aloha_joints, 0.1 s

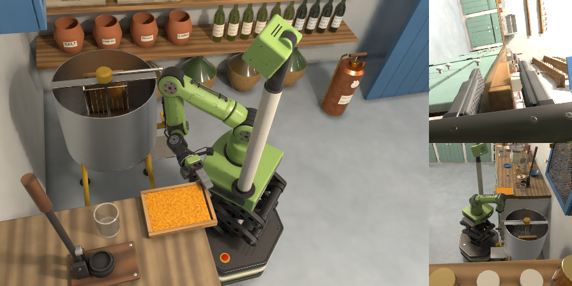R joints -15 61 16 140 -63 30 -24, 29 287 862, -86 51 0, 0 0 100, 50. Torso joints 58. Camera -243 982 2001, 24 -60 -77, -87 -48 11
[-0.259, 1.072, 0.274, 2.452, -1.101, 0.518, -0.416, 0.53, 0.058]

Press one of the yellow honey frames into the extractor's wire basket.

[-0.258, 1.072, 0.274, 2.451, -1.102, 0.518, -0.414, 0.11, 0.058]
